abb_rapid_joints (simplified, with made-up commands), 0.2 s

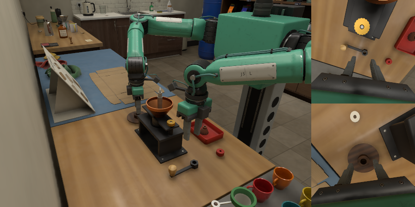R joints 96 39 -110 100 -88 73 84, 587 -185 58, -1 1 -100, 40 92 1, 54. L joints 107 38 -113 104 97 -76 -22, 585 177 134, 4 3 -100, -100 -8 -5, 40. Torso joints 627. Base. Camera 1009 592 568, -49 -73 -48, -83 55 1
T_ROB_R: MoveAbsJ [96.2,38.7,-110.2,100.5,-87.6,72.6,83.9], v10, fine, tool0;
T_ROB_R: g_MoveTo 54.1;
T_ROB_L: MoveAbsJ [106.8,37.6,-112.6,103.9,96.8,-75.7,-21.9], v10, fine, tool0;
T_ROB_L: g_MoveTo 39.8;
Set_torso [627.5];
Set_base [0.0,0.0,0.0];

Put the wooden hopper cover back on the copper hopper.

T_ROB_R: MoveAbsJ [96.4,38.8,-110.2,100.6,-87.6,72.7,84.0], v10, fine, tool0;
T_ROB_L: MoveAbsJ [105.5,37.1,-115.1,102.7,97.4,-74.3,4.8], v200, fine, tool0;
Set_torso [624.9];
Set_base [-0.1,-0.2,0.0];
